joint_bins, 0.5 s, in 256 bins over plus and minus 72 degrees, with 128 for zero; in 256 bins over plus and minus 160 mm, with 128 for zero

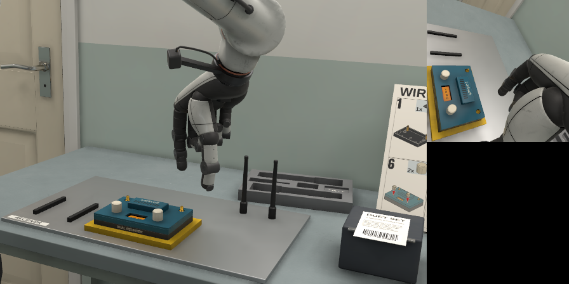R joints 27 6 107 21 70 -105, 561 -113 127, -2 1 -100, 77 64 -1, 62, tips 21 11 177, 21 127 178, 9 62 105, -14 57 94, -30 56 85. Torso joints 371. Base. Camera -298 -369 396, 94 25 -24, 26 -96 4

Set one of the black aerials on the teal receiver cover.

132 143 104 122 137 131 66 128 137 128 128 114 128 128 128 128 128 128 128 128 128 128 128 128 128 128
